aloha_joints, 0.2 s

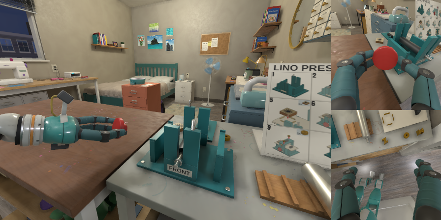R joints 73 61 -43 140 -103 102 -13, 367 -150 208, 33 6 -94, 20 -98 0, 126, tips 0 -75 146, 12 74 147, -12 74 147. L joints -33 19 27 135 -107 30 -125, 315 404 100, 96 -10 -27, -9 -99 5, 48, tips 0 32 145, 12 -33 147, -12 -33 146. Torso joints 473. Base. Head 46 19. Camera 173 67 268, 66 68 -32, 72 -70 0
[-0.579, 0.330, 0.465, 2.352, -1.874, 0.532, -2.180, 0.38, 0.000, 0.032, 0.145, 0.012, -0.033, 0.147, -0.012, -0.033, 0.146, 1.273, 1.059, -0.749, 2.447, -1.800, 1.781, -0.223, 1.00, 0.000, -0.075, 0.146, 0.012, 0.074, 0.147, -0.012, 0.074, 0.147, 0.473, 0.000, 0.000, 0.000, 0.800, 0.326]

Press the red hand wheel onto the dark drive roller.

[-0.632, 0.073, 0.236, 2.383, -1.961, 0.322, -2.337, 0.27, 0.000, -0.006, 0.129, 0.012, -0.001, 0.137, -0.012, -0.002, 0.137, 1.271, 1.060, -0.749, 2.446, -1.801, 1.780, -0.225, 1.00, 0.000, -0.075, 0.146, 0.012, 0.074, 0.147, -0.012, 0.074, 0.147, 0.473, 0.000, 0.000, 0.000, 0.798, 0.326]
